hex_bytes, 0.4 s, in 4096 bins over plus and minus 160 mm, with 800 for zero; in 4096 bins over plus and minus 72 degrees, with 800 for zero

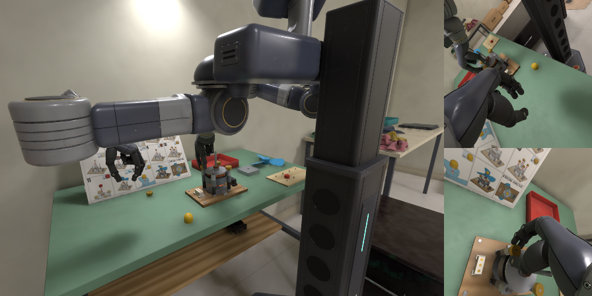R -79 272 774, 8 99 -9, -29 11 95, 19, tips 13 28 124, 24 63 125, 6 62 125, -10 42 56, -22 41 51. L -286 235 576, 0 100 0, -96 0 -28, 26, tips 15 -26 124, 24 -68 125, 6 -68 125, -10 -40 66, -22 -39 59. Base. Camera 388, 0 26 97, 100 2 0

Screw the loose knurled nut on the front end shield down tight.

8097F57CC7B676B291BF97FF7DD8008028118007FE8228018067F780C800800800800800800800800800B8A800800800800800800800800800800800800800800800800800800
